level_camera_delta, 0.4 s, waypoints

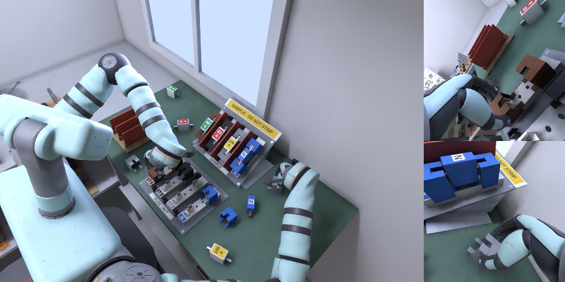R 216 760 482, -15 99 4, 25 0 97, 36, tips 13 15 104, 17 64 105, 3 63 105. L -192 742 514, -12 99 -12, 65 -1 -76, 38, tips 12 -13 105, 18 -64 105, 4 -64 106. Base. Camera 803, 0 76 66, 100 0 0

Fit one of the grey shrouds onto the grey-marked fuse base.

R499500500500500500484t500510498i500494499m500496499 L495467501502482499508t500503500i500495500m500496499 B500500500
